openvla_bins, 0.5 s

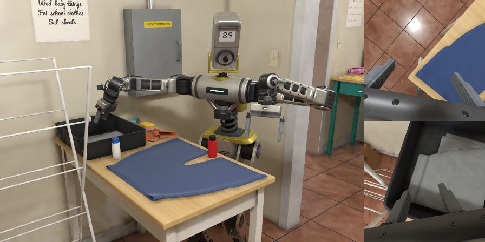R -399 -9 1693, -45 77 45, 43 -26 87, 55. L 310 58 1317, -10 99 4, -91 -10 40, 110. Base. Camera 631, -1 -96 -28

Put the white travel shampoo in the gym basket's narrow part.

183 153 79 129 114 129 127 128 128 128 128 128 128 255 128 128 128
